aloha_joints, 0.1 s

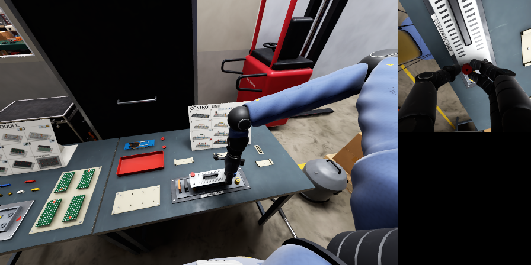R joints 100 49 -120 138 -70 -12 -159, 489 -247 102, 0 -1 -100, 90 -44 0, 15, tips 0 -18 177, 15 21 178, -15 19 178. Torso joints 806. Base. Head -12 43. Camera 137 -24 777, 71 -14 -68, -20 -98 0
[1.748, 0.857, -2.093, 2.400, -1.229, -0.202, -2.773, 0.10, 0.000, -0.018, 0.177, 0.015, 0.021, 0.178, -0.015, 0.019, 0.178, 0.806, 0.000, 0.000, 0.000, -0.202, 0.749]

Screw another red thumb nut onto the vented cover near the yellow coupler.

[1.749, 0.855, -2.092, 2.404, -1.229, -0.209, -2.750, 0.08, 0.000, -0.013, 0.177, 0.015, 0.022, 0.178, -0.015, 0.021, 0.178, 0.806, 0.000, 0.000, 0.000, -0.204, 0.750]
